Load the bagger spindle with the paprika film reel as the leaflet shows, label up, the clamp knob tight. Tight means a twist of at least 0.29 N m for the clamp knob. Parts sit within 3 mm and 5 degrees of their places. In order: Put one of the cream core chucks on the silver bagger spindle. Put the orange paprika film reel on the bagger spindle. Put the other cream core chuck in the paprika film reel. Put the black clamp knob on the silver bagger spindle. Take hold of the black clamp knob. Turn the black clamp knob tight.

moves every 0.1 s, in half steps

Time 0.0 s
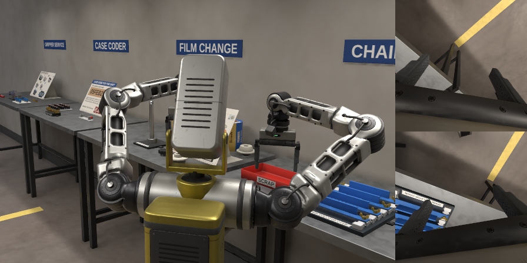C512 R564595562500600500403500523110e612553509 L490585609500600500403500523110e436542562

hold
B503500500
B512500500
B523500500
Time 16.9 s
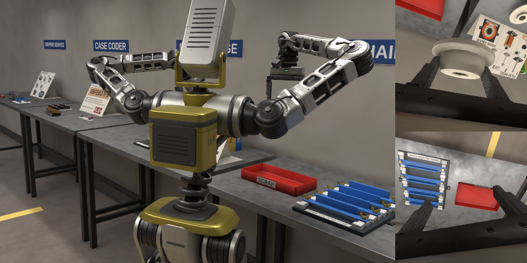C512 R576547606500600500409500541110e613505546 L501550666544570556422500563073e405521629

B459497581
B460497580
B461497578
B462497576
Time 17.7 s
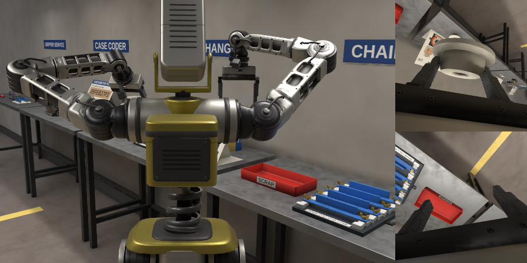C512 R534547602500600500400500496110e594505564 L440549623516570569402500522073e371520548

B475499550
L502500502 B478499543
R502500500 B482499536
B486500529
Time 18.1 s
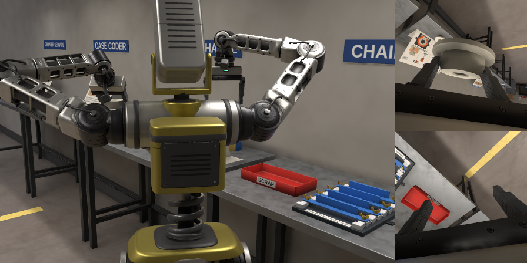C512 R523547598500600500401500483110e587505568 L427549605506570571400500508073e368520521

R502500502 B490500521
B493500513
L502498502500502500500 B498500506
B504500505
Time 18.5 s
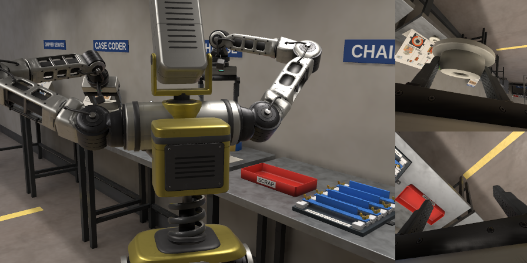C512 R519547596500600500402500478110e585506569 L423549599503570571400500505073e368520513

B511500509
B519500516
B527501523
B535501530
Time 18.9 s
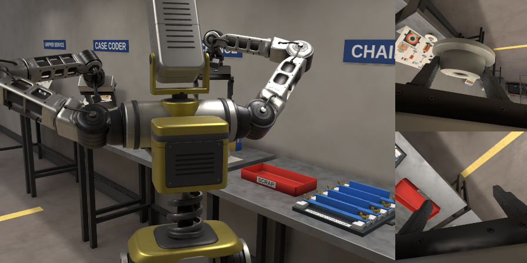C512 R513547604500600500403500474110e580506581 L417549604500570571400500500073e366520515

B542501536
L498500500 B548502541
B553502545
B558503549
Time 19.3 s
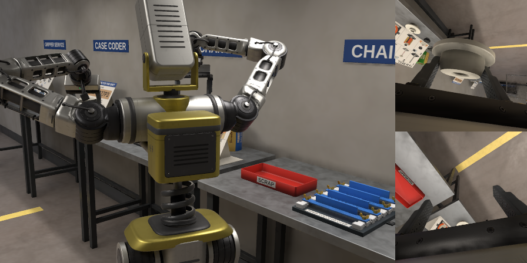C512 R494547626500600500407500462110e563506610 L399549613491570571401500488073e359520519

B562503553
B565504557
R498500500 L498500500 B568504559
B570504560
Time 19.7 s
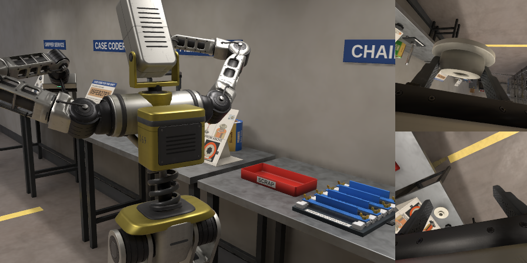C512 R464547652500600500415500447110e535506648 L372549623480570568404500471073e349521523

L498500500500498500500 B570504560
B570504560
B569503559
B567503557
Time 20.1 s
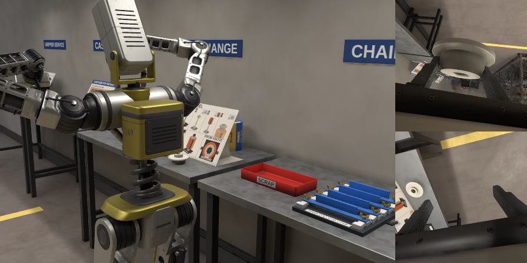C512 R427547673500600500426500433110e497506682 L342550628467570563411500454073e338520526

B564503555
L502498498 B560503552
B555503548
B550502543
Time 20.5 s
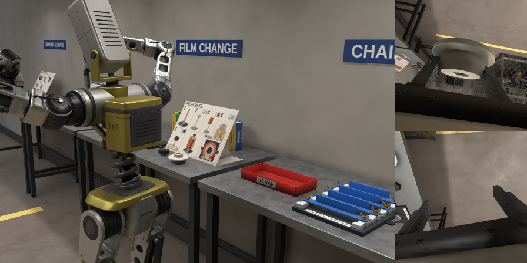C512 R392547686500600500438500422110e460506706 L315550628457571557420500440073e328520526

B544502537
B537501532
L502498500 B530501526
B523500520
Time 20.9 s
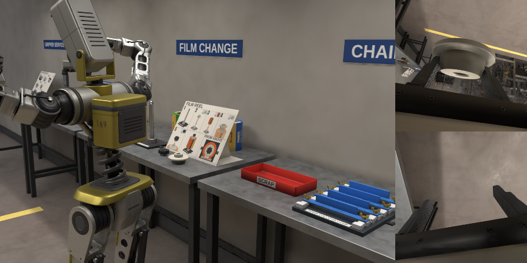C512 R369547691500600500446500416110e435506718 L298550626452570552426500432073e321520525

B515500513
R504500500 B507500506
L504496500 B504500500
B507500494
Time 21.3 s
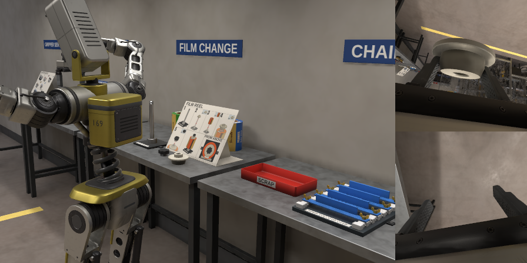C512 R364547692500600500448500415110e428506721 L295550625451570551428500431073e319520526

B513500488
B520499482
B526499477
L500500502500502500500 B532499472
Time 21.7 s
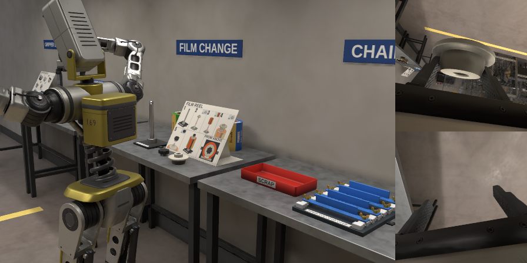C512 R362547699500600500444500417110e428506724 L289549636453570554425500434073e309520535

R500500502 L500500502 B538499466
L498500502 B543499461
B547498457
B552498453
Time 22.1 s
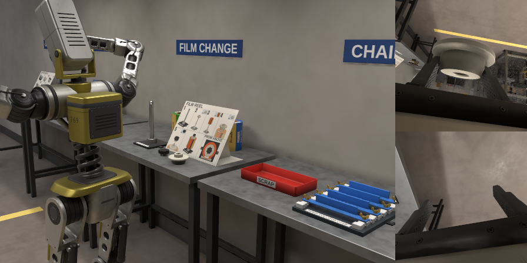C512 R358547715500600500435500424110e427506733 L278550661460570559417500444073e286520558

B556497450
L500500502 B560497446
B563497443
R502500502 B566497440
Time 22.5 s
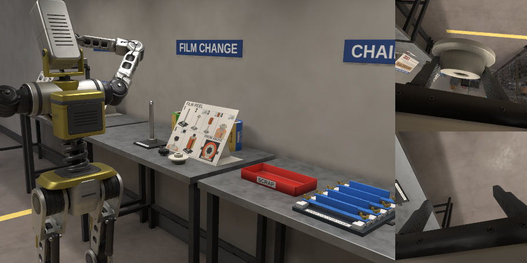C512 R355547738500600500423500436110e426506744 L268550698471570565409500459073e259520596

B568496438
B570495436
B572495435
B573496434
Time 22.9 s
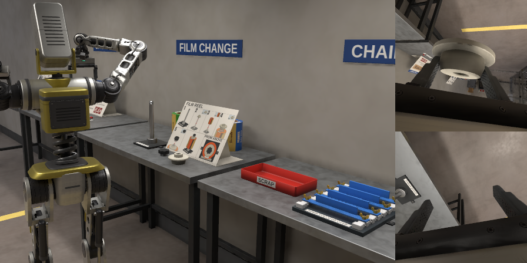C512 R358547766500600500412500452110e428506758 L264550743484570569403500477073e235520645

B573496434
B572496435
B571496436
B570496437
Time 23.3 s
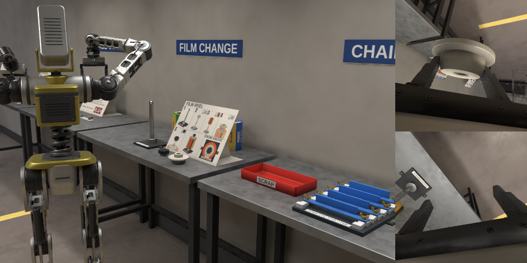C512 R365547794500600500404500471110e433506772 L269550790498571571400500497073e221520699

B568496438
B565496440
B562496443
B559497447
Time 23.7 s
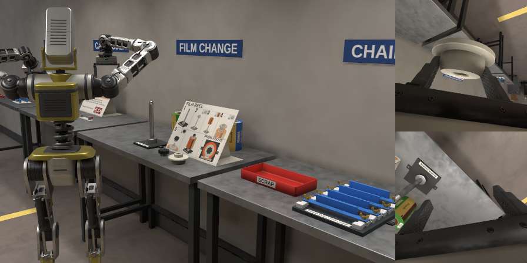C512 R377547817500600500401500489110e440506783 L282550831511571570401500515073e218520750

B556498450
B551498454
B546498458
B541499463
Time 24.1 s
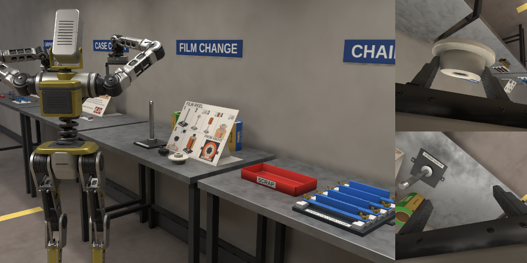C512 R389547834500600500400500503110e446506791 L297550861521571568404500529073e222520790

R500500498 B536499468
L498498498 B530499473
B524499478
B518500483
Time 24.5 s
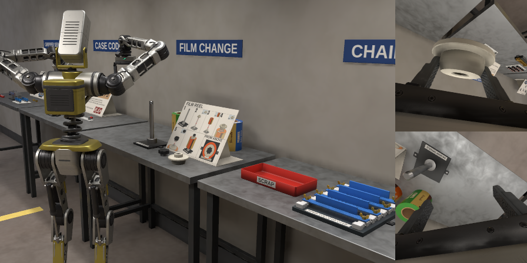C512 R398548843500600500401500511110e451506796 L308550878526571566407500537073e228520814

R498498498 L498498496 B512500489
B506500495
hold
hold
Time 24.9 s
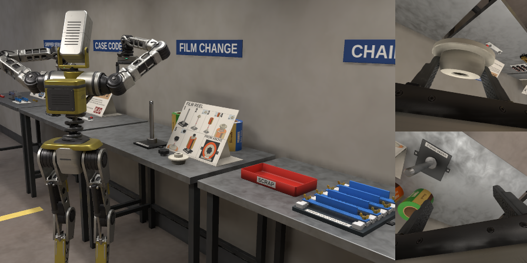C512 R400547845500600500401500513110e452506797 L311550882528570565408500539073e229520819

hold
hold
hold
B501500496
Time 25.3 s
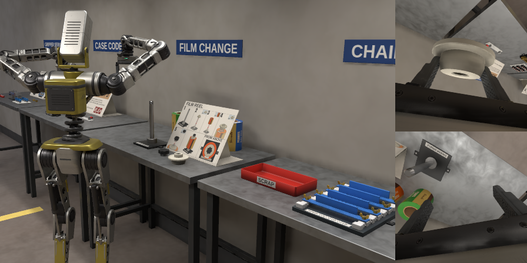C512 R400547845500600500401500514110e452506797 L311550882528570565408500539073e229520819

B504500487
B507500474
L502500502 B511500462
B514499451
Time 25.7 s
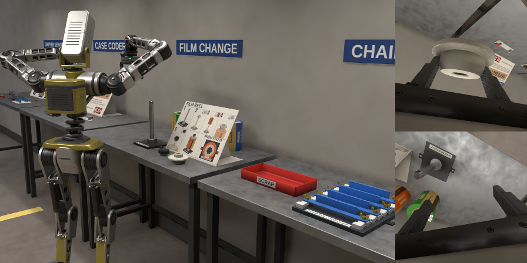C512 R407547843500600500403500522110e454506792 L322550887534570563412500547073e234520830

R502500500 B517499442
L504498500 B518499435
R502500498 B520499430
B521498426
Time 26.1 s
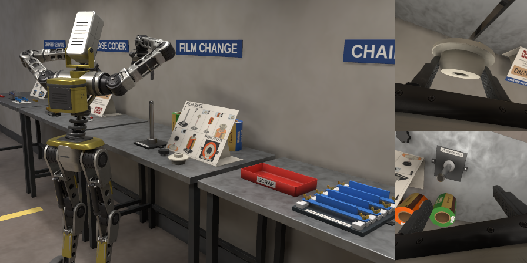C512 R424547836500600500409500542110e460506777 L350550897545570555423500564073e251520857

B522498424
R502500500 B521499424
B520499427
B519499432
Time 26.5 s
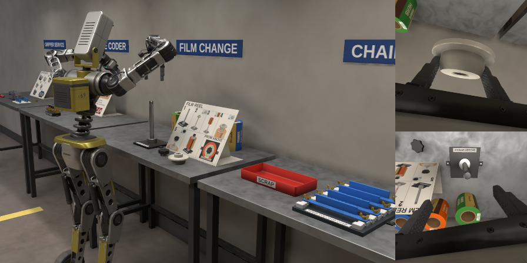C512 R441547824500600500421500561110e462506758 L383550900557571543440500580073e277520884

B518499438
B515499446
B512499456
B509499467
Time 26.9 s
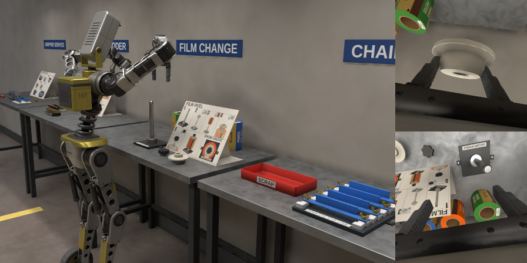C512 R451547814500600500431500573110e461506745 L405550898562571534453500588073e300520900

R498500500 L496498500 B506500479
R498500502 B503500491
hold
hold
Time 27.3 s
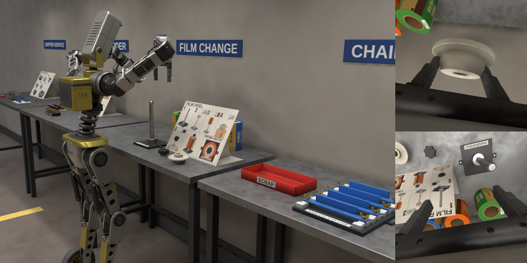C512 R452547812500600500433500574110e461506742 L408550898563570532455500589073e306520903

hold
hold
hold
L506502483
L514506462500502500500
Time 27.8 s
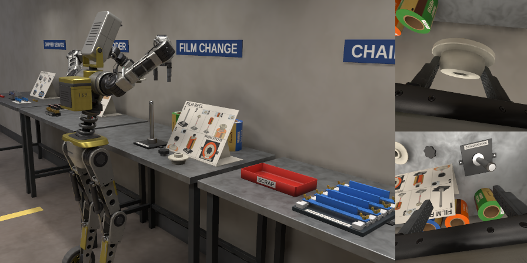C512 R452547812500600500433500574110e461506742 L409550896563570532455500589073e306520903

L524510441500508500500
L531512427500512500500
L537516412500516500500e560464494
L540518401500518500500e569460489
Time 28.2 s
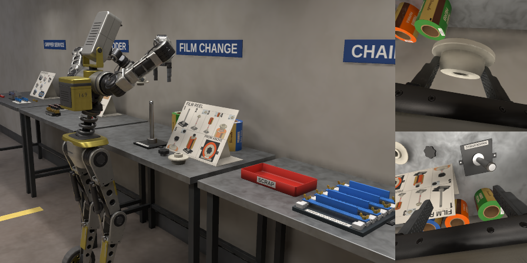C512 R452547812500600500433500574110e461506742 L415553881566571527462500593073e317514902

L542518399500518500500e577464486
L542520399500520500500e581470484
L540522401500520500500e584474477
L540522401500520498500e588478471
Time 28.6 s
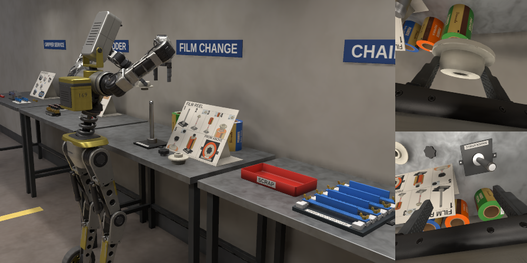C512 R452547812500600500433500574110e461506742 L424558859568571518476499597073e335507898

L540522399498520500500e589482467
L538524402498518500500e589488463
L537524410500516500500e582494459
L532524422500514500500e570498461
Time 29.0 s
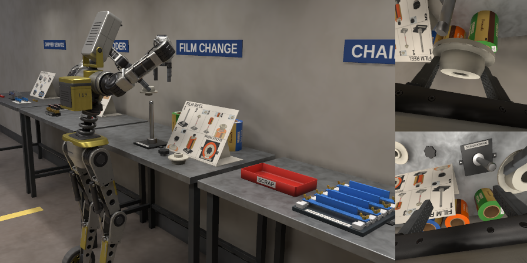C512 R452547812500600500433500574110e461506742 L433563838570571508489500599073e354504890

L524518439
L516514458500504498500
L508506479
hold
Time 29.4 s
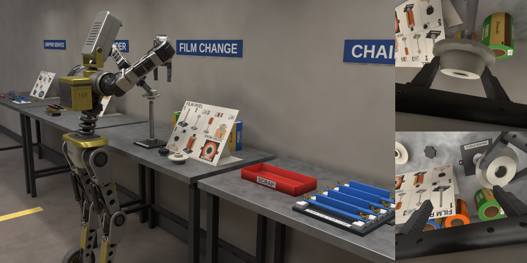C512 R452547812500600500433500574110e461506742 L437567828571571505493500600073e364504884

hold
hold
L498504500
L498510500
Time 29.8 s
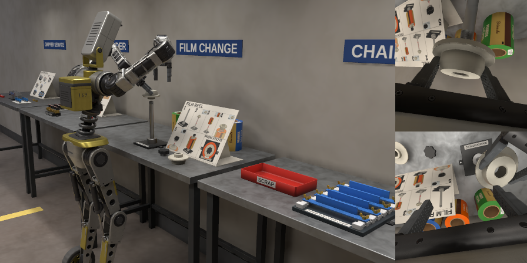C512 R452547812500600500433500574110e461506742 L437567828571571505493500600073e364504884

L498514500
L500516502
L500520500
L500522500
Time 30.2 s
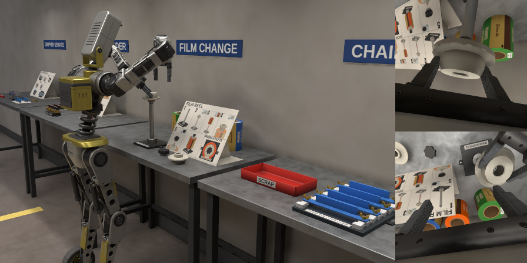C512 R452547812500600500433500574110e461506742 L437571828571571505493500600073e365506884

L500526500
L500530500
L498540500
L498552500
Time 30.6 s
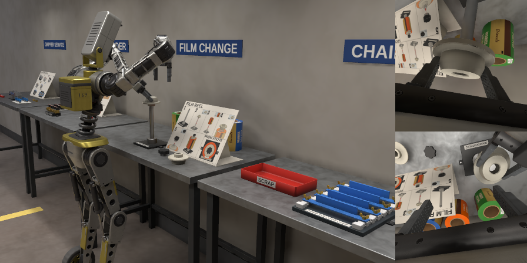C512 R452547812500600500433500574110e461506742 L437578828571571505493500600073e369510885

L500568500
L500580500
L500592500
L498598500500500500500
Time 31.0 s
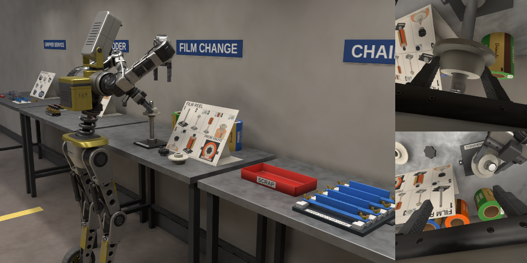C512 R452547812500600500433500574110e461506742 L437595828571571505493500600073e377521885

L498600500
L500598500
L498586500
L498568500e515548492
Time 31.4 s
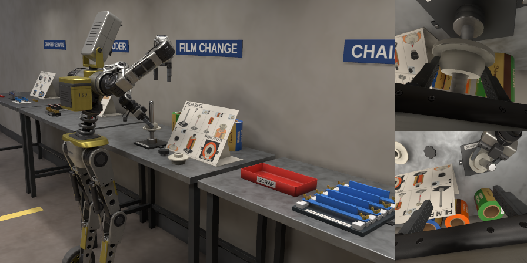C512 R452547812500600500433500574110e461506742 L437616828571571505493500600073e383538884

L500546500
L498528500
L498516500
L500512500
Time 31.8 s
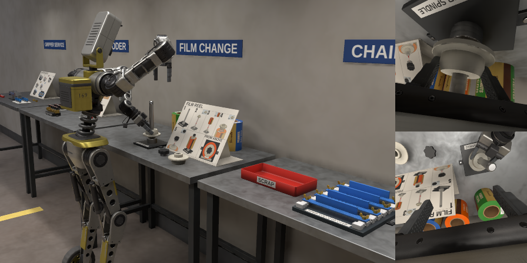C512 R452547812500600500433500574110e461506742 L437624828571571505493500600073e385544883

L500506500
hold
hold
L500500500500500500500
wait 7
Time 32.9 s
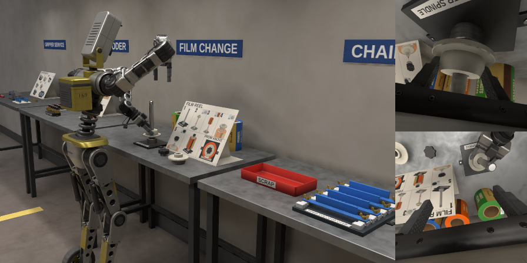C512 R452547812500600500433500574110e461506742 L437624828571570504493500600073e385544883

L500500500500500500524
hold
hold
hold
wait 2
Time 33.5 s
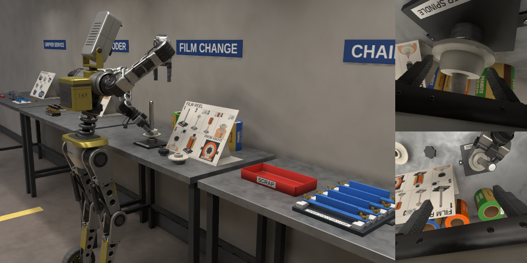C512 R452547812500600500433500574110e461506742 L437624828571570504493500600097e385544883

R515502511500504500460 L486490499500500502500
R532506521500512500460 L470478499
R549510531500530500460 L453462497
R562514540500548500483 L444448500
